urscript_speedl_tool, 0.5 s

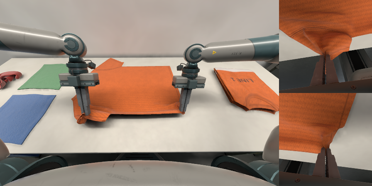R 221 426 229, 0 86 -51, 100 0 0, 4. L -232 370 183, 0 81 -59, 100 -1 -1, 4. Base. Head 0 52. Camera 1288, 0 79 61, 100 0 0

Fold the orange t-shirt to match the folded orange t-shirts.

speedl(in_tool([0.027, 0.000, -0.030, 0.00, -0.31, 0.00]), a=5) # right
rq_move(253) # right
speedl(in_tool([0.081, 0.003, -0.089, 0.01, -0.29, -0.01]), a=5) # left
rq_move(248) # left
set_base([0.000, 0.000, 0.000])
set_head([0.00, 0.00])
